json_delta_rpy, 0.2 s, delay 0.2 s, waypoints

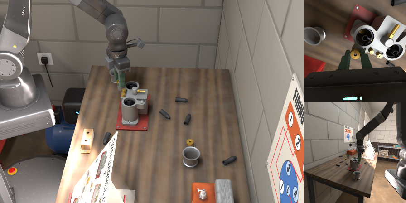R 430 -150 109, 0 0 -100, 11 -99 0, 24. Base. Camera 116 -1260 1028, 28 69 -67, 93 -37 0

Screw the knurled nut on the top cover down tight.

{"arm": {"position": {"x": 0.0, "y": 0.1, "z": 0.6}, "rotation": {"roll": 0.0, "pitch": 0.1, "yaw": -5.9}, "grip": 0.31}, "base": {"forward": -0.3, "left": -0.1, "turn_left": 0.0}}
